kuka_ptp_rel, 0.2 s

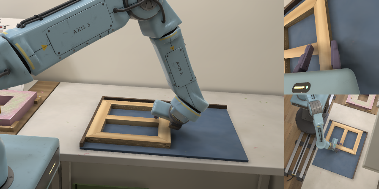R joints -39 60 -5 94 -70 -58 -111, 471 471 31, -16 78 -61, 96 -1 -28, 46. Torso joints 542. Camera 393 -577 483, -2 94 -33, 100 4 5

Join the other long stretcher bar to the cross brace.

PTP_REL {A1 0.11, A2 -3.60, A3 -0.25, A4 2.71, A5 -0.30, A6 0.20, A7 0.21}
GRIP(54.6)
